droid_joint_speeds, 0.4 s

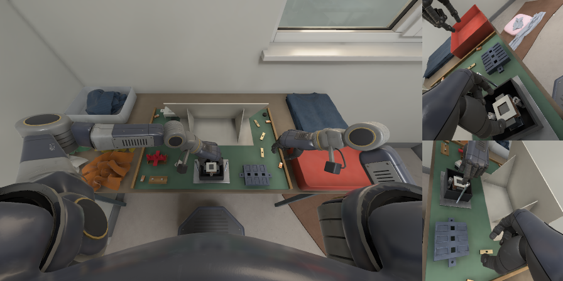R joints 100 61 -86 120 88 -78 -38, 341 -268 987, 0 0 -100, 57 82 0, 18, tips 15 24 125, 16 70 126, 6 43 74, -10 40 66, -21 39 59. L joints 38 75 -112 108 82 -39 -21, 337 -2 901, -1 -2 -100, 0 100 -2, 33, tips 15 -14 124, 15 -80 125, 6 -43 74, -10 -40 63, -22 -39 59. Torso joints 627. Base. Head 0 58. Camera 102 -1 1473, 53 0 -85, 0 -100 0

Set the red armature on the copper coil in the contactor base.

[0.00, 0.00, 0.00, 0.00, 0.00, 0.00, 0.00, 0.82, 0.000, 0.000, 0.000, 0.000, 0.000, 0.000, 0.000, 0.000, 0.000, 0.000, 0.000, 0.000, 0.000, 0.000, 0.000, 0.22, 0.25, 0.19, 0.35, -0.18, -0.10, 0.67, 0.65, 0.000, 0.000, 0.000, 0.000, 0.000, 0.000, 0.000, 0.000, 0.000, 0.000, 0.000, 0.006, 0.000, 0.000, 0.000, 0.001, 0.000, 0.000, 0.000, 0.00, 0.00]
